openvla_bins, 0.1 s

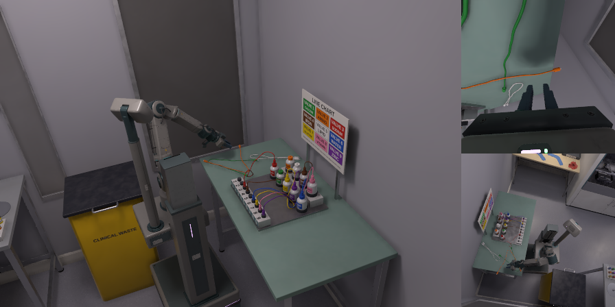R -9 -54 2379, 67 35 66, -33 -65 68, 20. Base. Camera 1295, -9 -85 -53

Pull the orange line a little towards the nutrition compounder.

135 127 131 126 118 118 47 128 128 128
